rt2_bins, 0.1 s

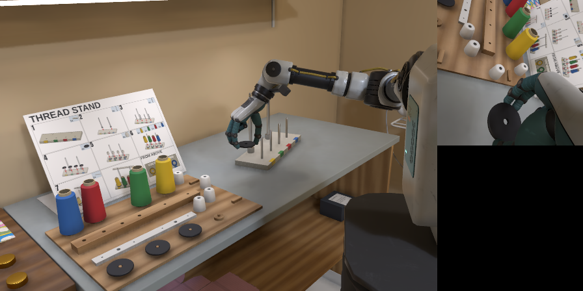R 452 -503 118, 0 0 -100, 82 58 0, 48, tips 15 15 124, 24 78 125, 6 78 125, -10 42 56, -22 42 51. Base. Camera 192 614 523, 28 -90 -34, -96 -28 -5

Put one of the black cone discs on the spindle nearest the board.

0 123 109 130 128 128 132 165 128 128 128 128 128 128 128 128 128 128 128 128 128 128 128 128 128 128
